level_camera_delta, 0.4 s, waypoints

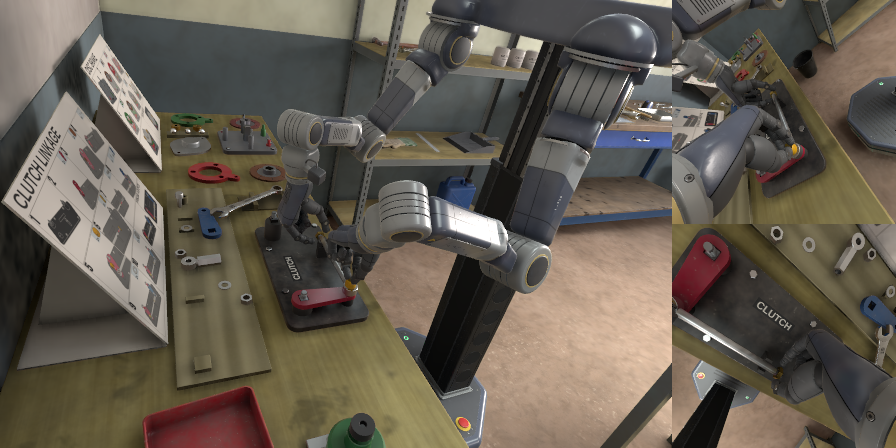R 31 484 754, 64 73 23, -69 68 -26, 14, tips 15 26 124, 15 66 125, 7 44 69, -10 41 62, -22 40 56. L 102 457 587, -1 100 2, 35 2 -94, 0, tips 15 -41 123, 24 -55 126, 6 -53 122, -10 -41 60, -22 -41 54. Base. Camera 527, 8 51 85, 99 -15 0

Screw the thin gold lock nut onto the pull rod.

R499501500497500510499t500500500i500500500m500499504r500500503l500499503 L499508500500500499501t501497500i499504499m500497503r500500500l500500500 B500500500
